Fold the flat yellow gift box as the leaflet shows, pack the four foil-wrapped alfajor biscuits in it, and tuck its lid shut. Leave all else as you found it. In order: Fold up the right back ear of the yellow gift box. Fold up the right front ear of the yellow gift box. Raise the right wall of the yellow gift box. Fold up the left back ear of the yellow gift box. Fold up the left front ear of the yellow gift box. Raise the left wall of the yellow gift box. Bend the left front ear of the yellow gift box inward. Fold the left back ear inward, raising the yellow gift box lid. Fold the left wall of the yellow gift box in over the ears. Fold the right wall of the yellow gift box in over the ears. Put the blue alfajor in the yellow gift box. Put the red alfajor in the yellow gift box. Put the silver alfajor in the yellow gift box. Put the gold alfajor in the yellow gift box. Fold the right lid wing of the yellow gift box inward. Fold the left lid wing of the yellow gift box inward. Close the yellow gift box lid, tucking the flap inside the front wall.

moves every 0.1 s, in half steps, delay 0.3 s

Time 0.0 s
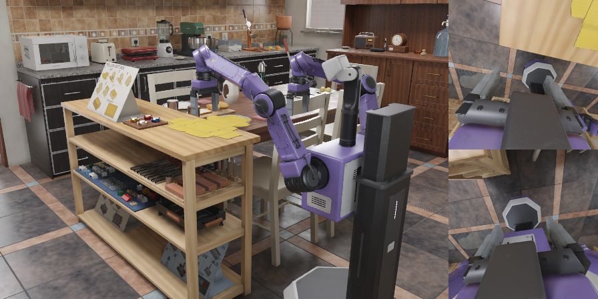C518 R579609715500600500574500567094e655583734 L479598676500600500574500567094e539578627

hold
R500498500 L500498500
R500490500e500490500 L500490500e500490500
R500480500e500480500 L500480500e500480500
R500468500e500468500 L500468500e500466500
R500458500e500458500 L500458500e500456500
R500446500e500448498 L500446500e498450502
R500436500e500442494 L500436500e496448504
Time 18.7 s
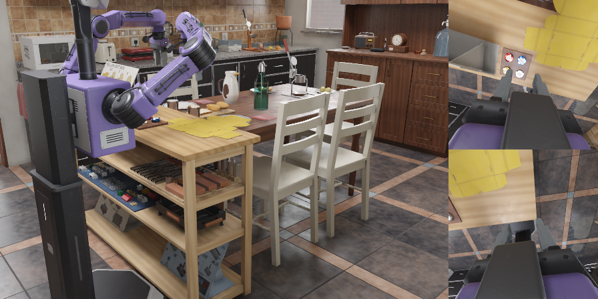C518 R470570695509599506568498427053e479534612 L422568791502599515569509428045e366516719

R596592550506500488500e525564529 L569626539518500495500
R596592552506500488492e521564531 L569626539518498497490
R596594552506498488500e517564533 L569626537518498497500
R596594552508498488492e513564533 L571626537518500497493
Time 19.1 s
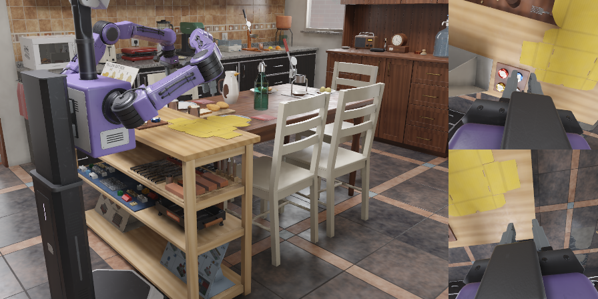C518 R486585704515598510569497427037e485545616 L433589797503597523569515429025e376523722

R596594552508498488500e509562534 L571626537518500495500
R596592550508500488492e505562538 L569622537516500495494
R596592552508500488500 L561608532514500495500
R596592550508500488494 L547588526512500496500
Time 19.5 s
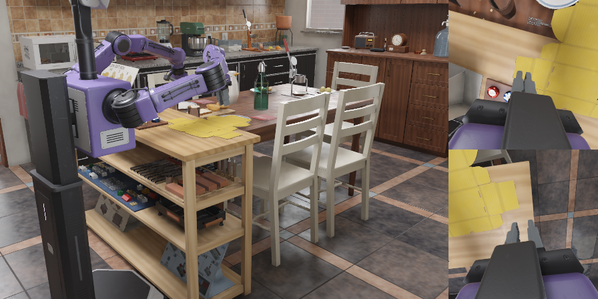C518 R503602713521597513569495428021e488558623 L446611804504594533570521432006e389540727

R596592552508498488500 L531556517
R594590550508498488495
R582578543506498490500
R567562535506500490500
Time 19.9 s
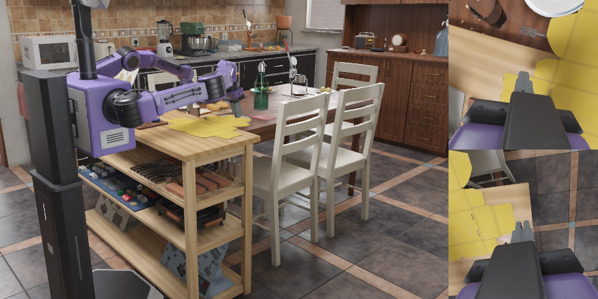C518 R516615721525595517569494427004e488565629 L454627809506592540570524433000e394552730

R543538522
hold
hold
hold
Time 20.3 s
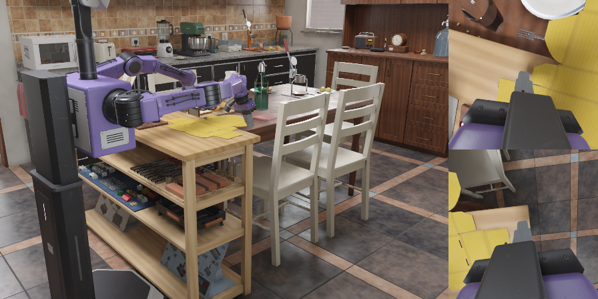C518 R531630729530593520569493428000e483574641 L456631810506591541571525434000e395556731

hold
hold
hold
L500518500
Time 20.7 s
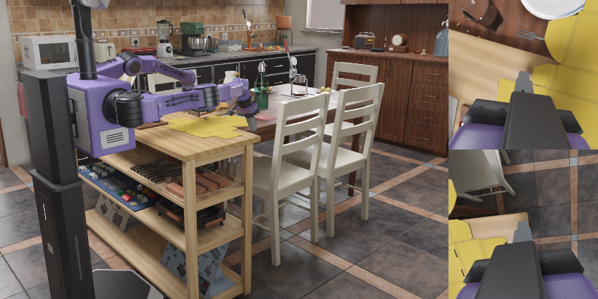C518 R533631730531593521569493428000e482575641 L456631810506591542571525434000e395556731

L502532498
L502542498
L504536498
L506524494
L510510488
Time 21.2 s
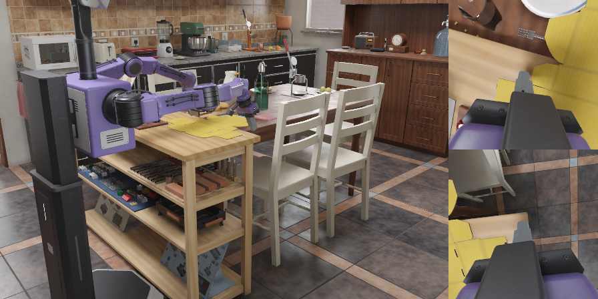C518 R533631730532592521569493428000e482575641 L456633810506591541571525434000e396557731

L521502473
L534500457
L544500446
L548500442
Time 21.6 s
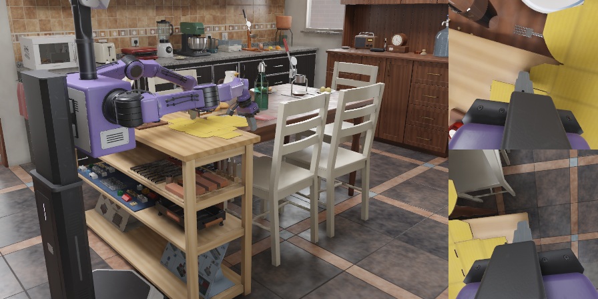C518 R533631730532592521569493428000e482575641 L457637809506591542571525434000e397560731

L548500442
L548500442
L548500442
L546500442
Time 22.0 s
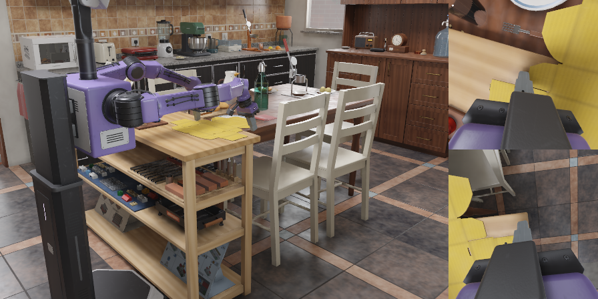C518 R533631730532592521569493428000e482575641 L464637801506591542571525434000e399561727

L538500453
L525500467
L515500483
hold
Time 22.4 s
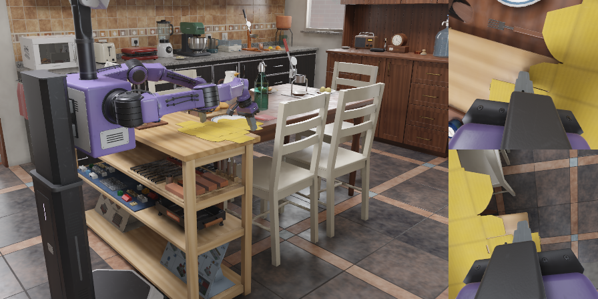C518 R533631730532592521569493428000e482575641 L472637792506591542571525434000e402563723

hold
hold
R498516498e504514496
R494532494
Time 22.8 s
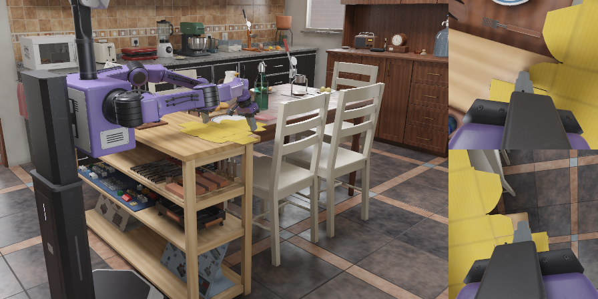C518 R533631730532592521569493428000e482575641 L475637789506591542571525434000e403565722

R492542492
R494538490
R492524490 L494500500e494488504
R486512487500502500500 L488498496e492474502
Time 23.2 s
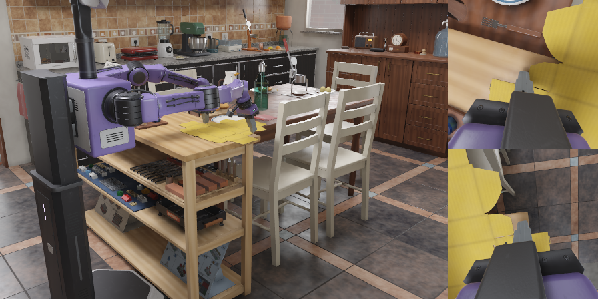C518 R532634729532592521569493428000e483576641 L475637789506591541571525434000e403565722

R469502473 L473498483500502500500e486442491
R452500458 L457498464e483416479
R436500443500502500500 L442498450500504500500e475400477
R430500439 L436498441e469402479
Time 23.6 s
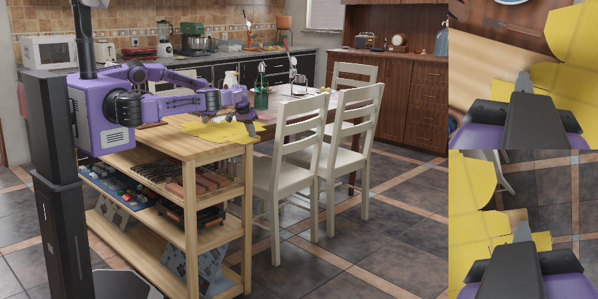C518 R530638727532592521568493427000e485578637 L473637788506591542571525434000e403561722

R428500439500504502500 L434500443500504500500e465412485
R428500439 L436500443e462424489
R428502439 L436502445e460432490
R432500441498502502500 L438502446498502502500e464442489
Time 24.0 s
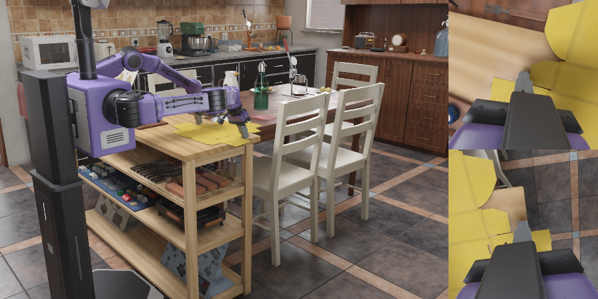C518 R520638718533592521567493426000e491574624 L464637780508590542569525433000e398546718

R446500452 L450502456498502502500e472456489
R463498469498502502500 L465500465498502502515e478468493
R486490491491502514500 L486482457490502504500
R500484510483502525500 L500468440478500505537
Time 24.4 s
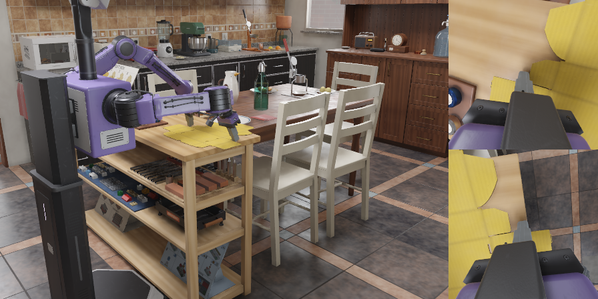C518 R510638709532592521566493425000e493572616 L455637772508590542569525432000e394537716

R507484520476500539500 L511470410466500507500
R501490522472500545500 L517482385460500508522
R497496518476500543500 L517496367454500510500
R495500514481500535500 L517502361454500510513
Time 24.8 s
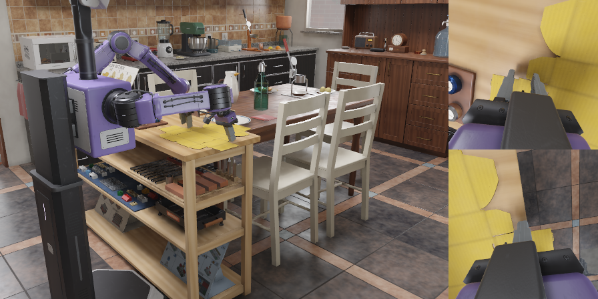C518 R508636708523596513566495425000e492570618 L453634762507594534568520429037e388531717

R498500508489500524500 L515504376458500510500
L512504400466500509500
R500498500498500504500 L506502436478500505500
hold
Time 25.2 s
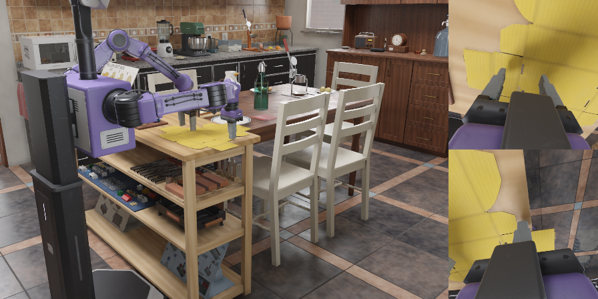C518 R508636710503600502567499425000e490571626 L456633743503599513567508426072e387531719

L500500488
hold
L500500500498500500500
L500500500
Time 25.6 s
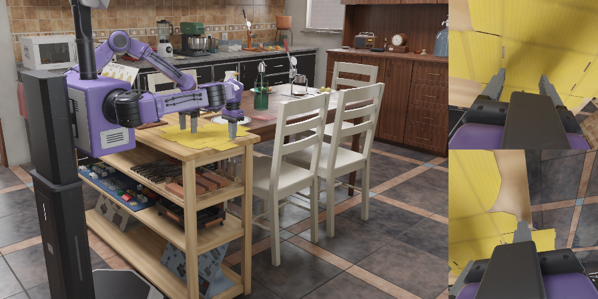C518 R508636710499600500567501426000e489572629 L457634733500600501567501426072e388533721

R502508500 L502504496
R504522500500498500500 L506510492500498500500
R506528500500496500500 L508520490500496500500
R504522502 L506528492
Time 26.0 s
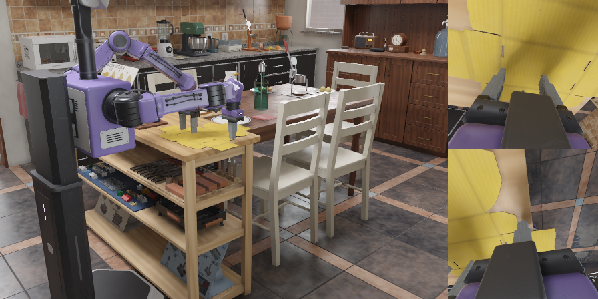C518 R508636711500600500567500426000e489572629 L457634733500600500567500425072e388533721

L502530496
L500528500
R498502502 L500520500
R494502508e498506504
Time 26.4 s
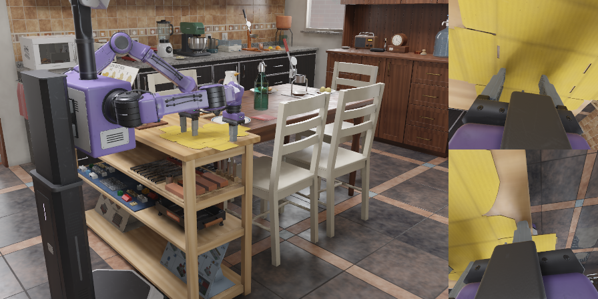C518 R508639711499600500568500427000e488573630 L458638731500600500568500427072e390535720

R494502510504500494500e502502494
R496498510511500486500e509498476
R498496506521500481500e518494453
R498496506529500481500
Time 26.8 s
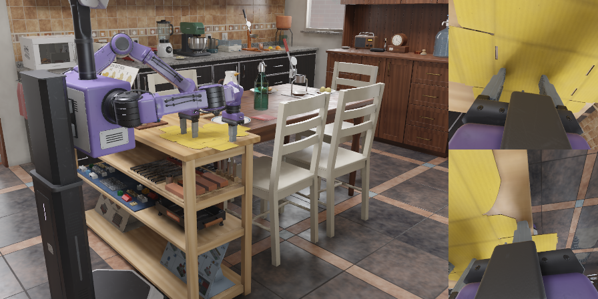C518 R508639711500600500568500427000e488573630 L458638731500600500568500427072e390536720

R498492506536500489500
R496490506542498504500
R494486506543496518500
R492482508541494528500
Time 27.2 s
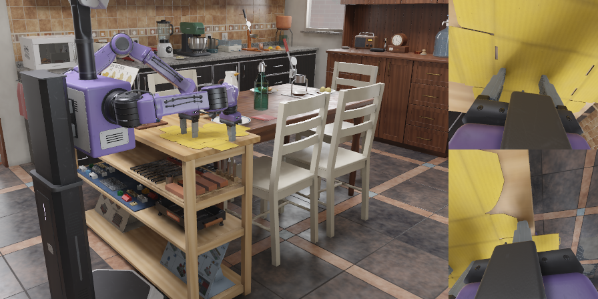C518 R507639712511598514568503427000e491573622 L458638731500600500568500427072e390536720

R490478512537494531500e508532448 Le502504500
R485474515529494533500
R481474521519494531500
R473478529509494524500
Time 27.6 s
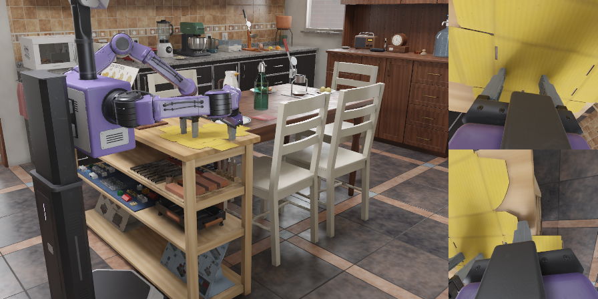C518 R507636712499593536568527432000e494576610 L458638732500600500568500427072e390535720

R467484537497496516500
R460494544488498508500
R464500545480498501500
R468504539476498501500
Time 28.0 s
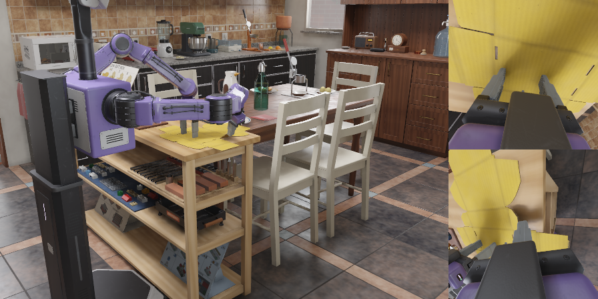C518 R504632715485589543565541436000e494578610 L458638732500600500568500427072e390536720

R471508535470496503500
R471514535466496503500e466492597
R473520535464498495500e460496601
R473526533465500485500
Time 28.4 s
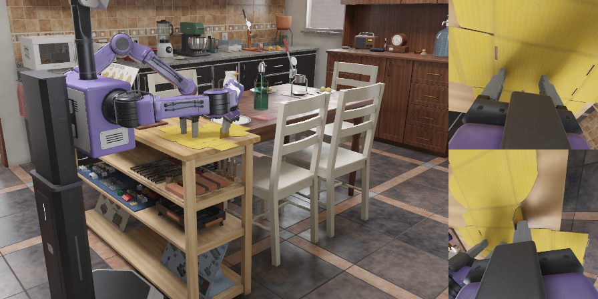C518 R498631721484593533565535433000e492576619 L458638732500600500568500427072e390536720

R477528531469500479500
R479530527471500477500
R485524521479500479500
R489516514
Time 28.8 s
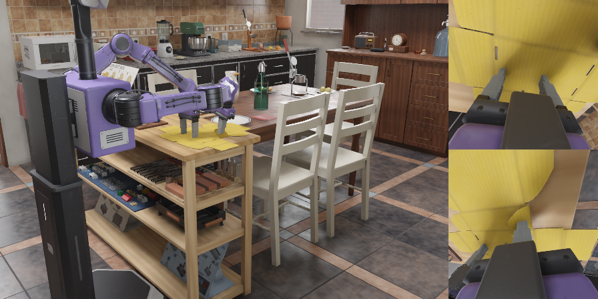C518 R493635727489599512567516428000e484574638 L458638732500600500568500427072e390535720

R492488502
R486448489500500500500
R479424467502500502500e528456451
R477424435
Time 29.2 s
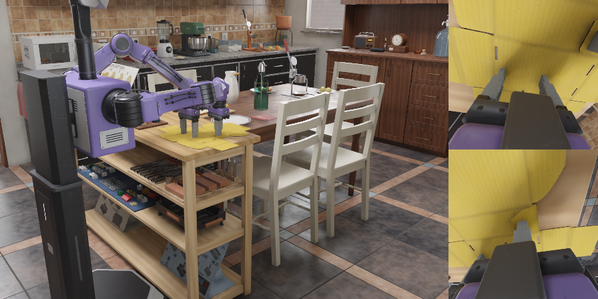C518 R491637729498600503568503427000e479573645 L458638732500600500568500427072e390535720

R474454409500500502500
R474492389498500500500
R473520381496500500500e542490390
R473536377494500500500e536502389
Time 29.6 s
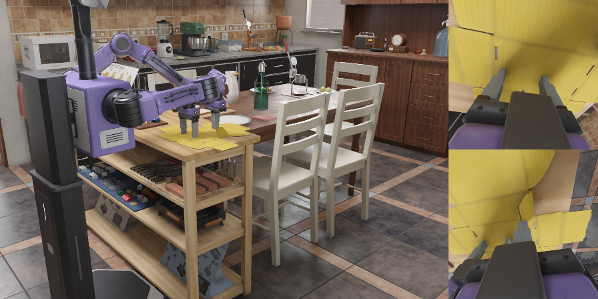C518 R487626721498600504568504427000e485566635 L458638732500600500568500427072e390535720

R471540375494500500500e528506393
R473540375e522510389
R474538385496500498500
R478532401496500500500
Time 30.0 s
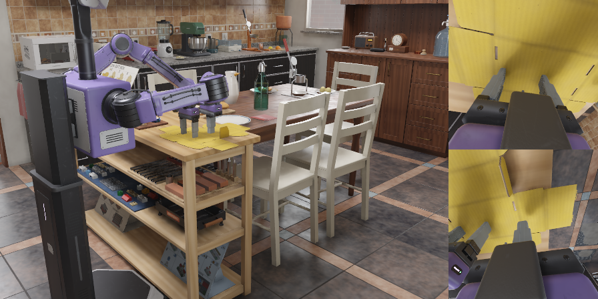C518 R483629704499600503568503427000e490564622 L458638732500600500568500427072e390536720

R485524429496500500500
R492514460
hold
R500504496
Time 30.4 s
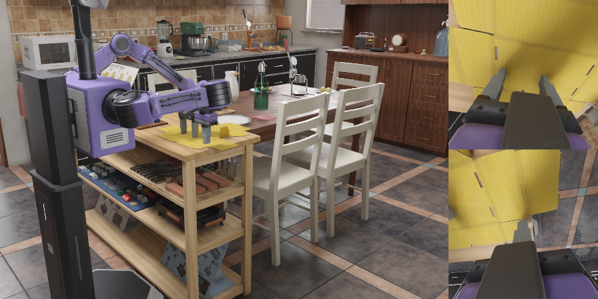C518 R479635684500600501568501427000e494566603 L458638732500600500568500427072e390536720

hold
hold
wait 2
R504502502
hold
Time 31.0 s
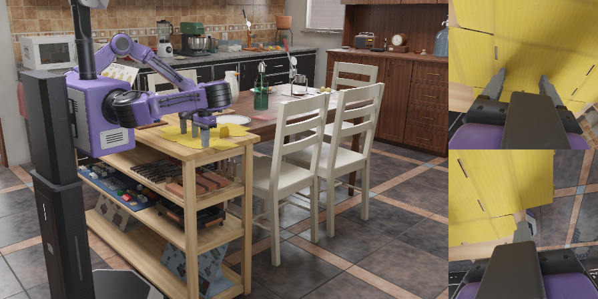C518 R479636682500600500568500427000e494566601 L458638732500600500568500427072e390536720

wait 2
R502512504
R502520506500498500500
R502526508
R500522508
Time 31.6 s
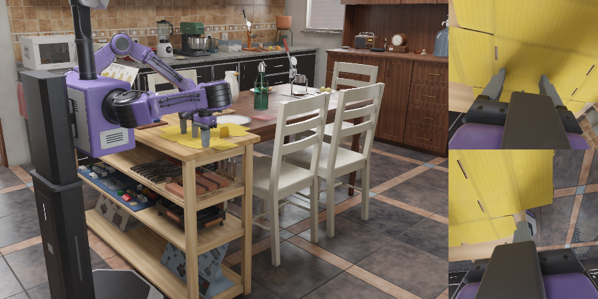C518 R479636682500600500568500427000e494566601 L458638732500600500568500427072e390536720

R496514512
R493506514502500498500
R494502512508500492500e500504500
R496500508517500485500e501508482
